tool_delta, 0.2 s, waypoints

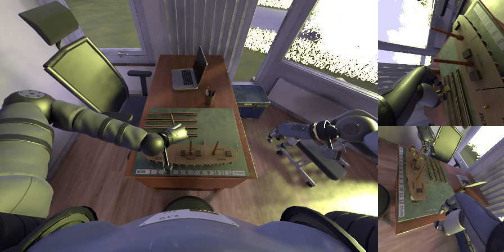R 368 483 249, 0 100 0, -76 0 65, 10, tips 15 29 125, 15 64 126, 6 43 74, -10 40 66, -22 39 60. L -58 531 312, -22 83 51, -91 1 -40, 2, tips 16 -35 124, 16 -59 125, 6 -45 63, -10 -43 56, -22 -41 51. Base. Head 0 54. Camera 736, 0 82 58, 100 0 0

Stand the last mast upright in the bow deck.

R500500500t500499500i500500500m500500500r500500499l500500500 L509527495511482515498t501494499i501508498m500500500r500499499l500500500 B500500500
